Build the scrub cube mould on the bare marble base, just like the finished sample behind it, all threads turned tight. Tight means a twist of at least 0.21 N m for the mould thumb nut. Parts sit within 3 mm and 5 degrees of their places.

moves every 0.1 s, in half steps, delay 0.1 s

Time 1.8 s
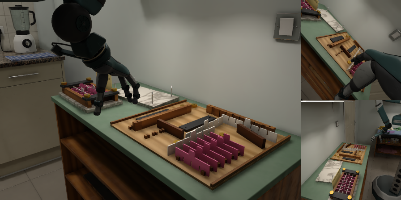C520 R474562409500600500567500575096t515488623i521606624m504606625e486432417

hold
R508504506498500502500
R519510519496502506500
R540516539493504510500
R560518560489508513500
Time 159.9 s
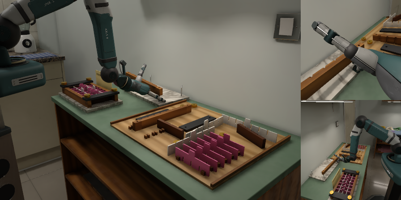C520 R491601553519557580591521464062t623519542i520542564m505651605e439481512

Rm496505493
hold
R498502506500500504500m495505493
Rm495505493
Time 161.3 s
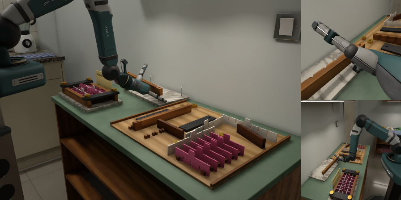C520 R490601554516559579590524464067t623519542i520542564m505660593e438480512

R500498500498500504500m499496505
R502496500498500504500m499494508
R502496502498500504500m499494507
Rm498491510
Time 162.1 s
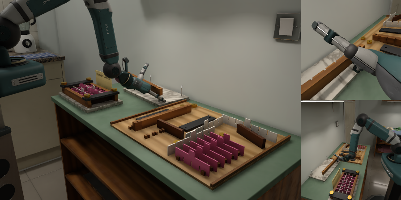C520 R491600553515561578590525463062t623519542i520542564m505650606e438478510

R495504510500500504500m495499501
Rm494502497
R495502512500500506500m494505493
R495502510500500506500m493506492
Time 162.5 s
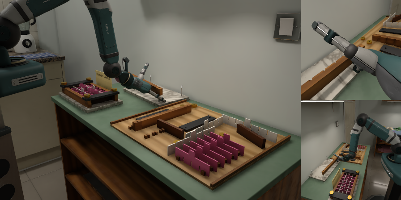C520 R491600553514562577589525463062t623519542i520542564m505651604e437477510

Rm493507490
R498502506500500504500m493507490
Rm494505493
Rm498500501
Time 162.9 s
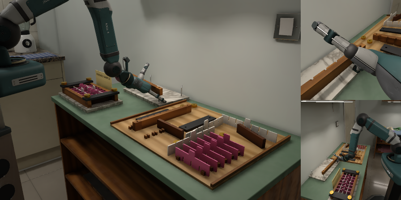C520 R491600554513562577589527463066t623519542i520542564m501659594e437477511

Rm502494509
R498502500504502496500m505489513
R498502498506502492500m507487515
R498504498507502490500m506490511
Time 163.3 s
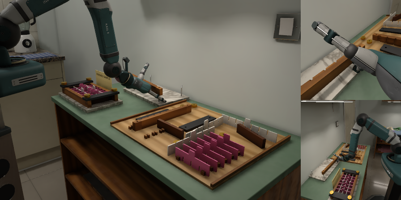C520 R491600553516561578589525463062t623519542i520542564m506651605e438478511

R498502498509500489500m503492507
R498502498509500489500m499501498
R498502496507502488500m494505493
Rm492509490
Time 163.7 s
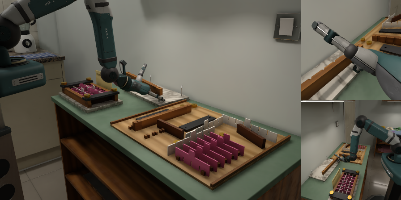C520 R491600553520556581591520463060t623519542i520542564m508646609e439481511

Rm496507492
Rm500504497
R500500500500500500500m502501500
Rm502499502
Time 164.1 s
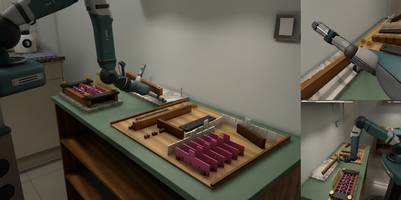C520 R491600552521554581591519463064t623519542i520542564m503655600e440482511

R500500502
R498500504
R496500504
R496500504500498500500
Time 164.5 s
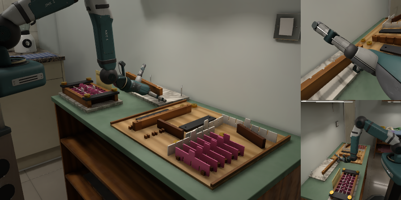C520 R491600553521554581591519464064t623519542i520542564m504654602e440482512

R498500506
R498500506
R496500504
R496500502
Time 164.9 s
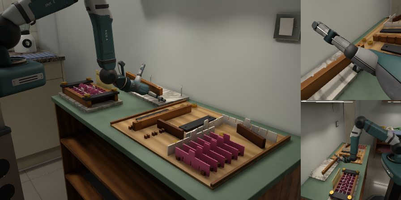C520 R490600554520554582592519465064t623519542i520542564m504654602e439482512

R498500502
hold
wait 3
R502498502498500502500
R502498502498500504500
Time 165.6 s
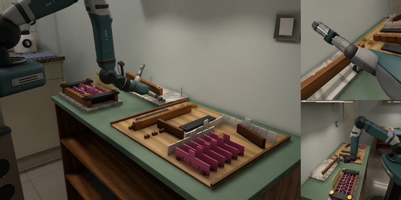C520 R490601554520554582592519465064t623519542i520542564m504654602e439482512

R502498502498500506500
R500498502498500504500
R500496502496500504500
R500498500
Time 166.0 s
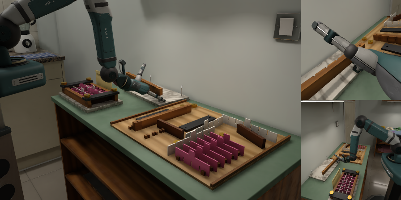C520 R490600555518556581591521464064t623519542i520542564m504654602e438480512

Rm501501498
R500500500500500500500m501502496
Rm501503495
Rm502502497
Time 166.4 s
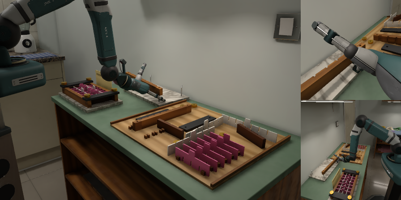C520 R490600555518557580591522464064t623519542i520542564m504654600e438480512

Rm502500500
R502498500498500502500m502498504
R502498500496500504500m502495507
R502498500496500504500m502495507
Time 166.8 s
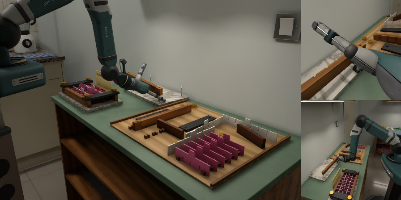C520 R490600555517558580590523464064t623519542i520542564m505654602e438479512

Rm501493507
Rm500495505
Rm500500499
Rm499503495
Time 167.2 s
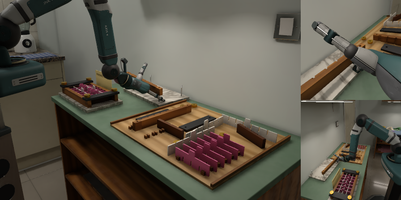C520 R490600554516559579590524464062t623519542i520542564m505650606e438479511

Rm499506492
R500500502498500502500m499507490
Rm500507491
R502498502498500502500m502502498
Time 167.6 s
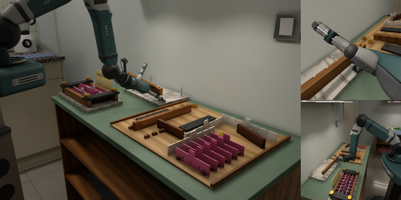C520 R490600555515559579590525464065t623519542i520542564m503657596e437478512

R502498500498500502500m503495507
R500498500498500502500m505495507
R500498500m506495507
Rm506495507
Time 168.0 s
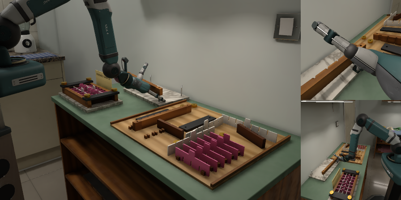C520 R490600555515560578589526463064t623519542i520542564m505654601e437478511

Rm504495507
Rm502496505
R500500504498498500500m500499501
R498500506498498502500m498505493
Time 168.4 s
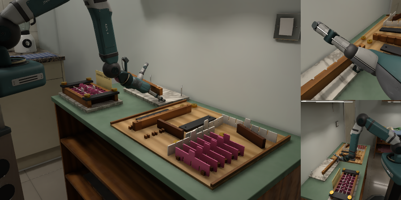C520 R491600554515561578589526463063t623519542i520542564m506652605e437478511

R498500508m497505493
R500500506498498504500m496505493
R500500504m497505493
Rm499505493
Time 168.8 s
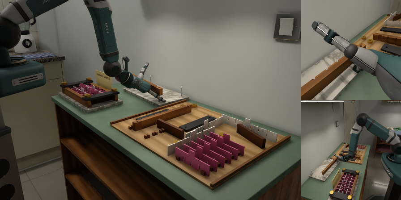C520 R491599555513562577589527463064t623519542i520542564m503655600e437477511

Rm501505493
Rm503505493
Rm505505493
Rm506503494
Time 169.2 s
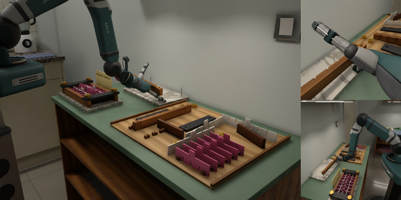C520 R490600555513562577589527463067t623519542i520542564m503660593e437477511

R502498500498500502500m507501497
R502496500m507500499
R502496502498498502500m505500499
R502496502m503501498
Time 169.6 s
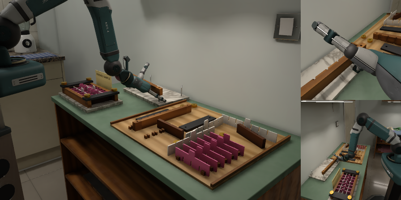C520 R490600555512563577588529463066t623519542i520542564m506659595e436476511

R502496502498498500500m501502497
Rm500503495
Rm499504494
Rm499503495
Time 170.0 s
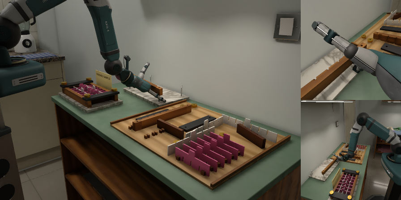C520 R490599555512563577588529463067t623519542i520542564m502660593e436476511

Rm501502496
R502498498498498502500m503500499
Rm506500500
R502498500496498502500m508501499
Rm509502497
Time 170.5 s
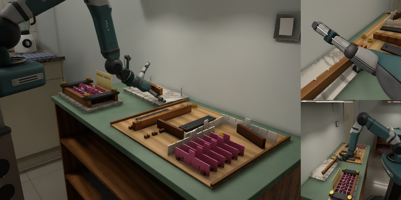C520 R491599555511564576588530462066t623519542i520542564m503659595e436475511

Rm509501498
Rm509499500
Rm507499501
R502496500498498498500m506498502
R504496500498498500500m504495505
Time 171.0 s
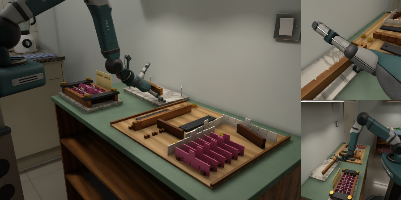C520 R490599555511564576587531462065t623519542i520542564m506657597e436475511

R504496502m502495506
R504496502496496500500m500493508
R504496502496496502500m499491509
R502496504m497492508
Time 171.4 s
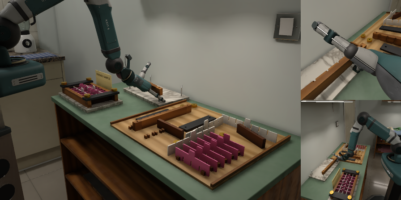C520 R491599554510565575587532461063t623519542i520542564m506653603e436474510

Rm496493506
Rm494496504
Rm492498501
Rm491500499
Rm491502496
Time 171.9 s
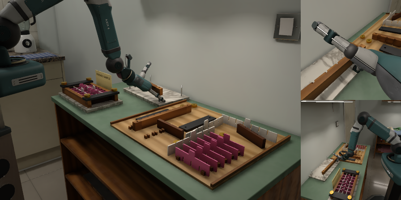C520 R491599554511565575587531461062t623519542i520542564m505651604e436474510

Rm491504494
Rm491505493
R500498508496498506500m492505493
hold
